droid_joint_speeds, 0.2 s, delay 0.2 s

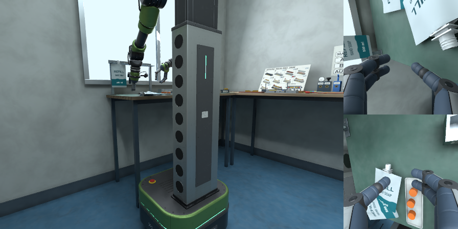R joints 14 2 79 65 -90 66, 499 -159 943, 23 40 -89, 4 -91 -40, 38, tips 0 -28 145, 12 27 147, -12 27 147. L joints -10 -38 100 -2 -44 -5, 315 175 890, 83 -20 -53, -50 19 -85, 38, tips 0 28 145, 12 -27 147, -12 -27 147. Torso joints 836. Base. Camera -779 665 864, 79 -59 -15, -60 -80 -1

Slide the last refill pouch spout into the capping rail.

[-0.17, 0.10, -0.11, -0.08, 0.04, 0.11, 0.70, 0.000, 0.000, 0.000, 0.000, 0.000, 0.000, 0.000, 0.000, 0.000, 0.07, 0.08, 0.03, 0.53, -0.09, 0.82, 0.69, 0.000, 0.000, 0.000, 0.000, 0.000, 0.000, 0.000, 0.000, 0.000, 0.000, 0.000, 0.000, 0.00]
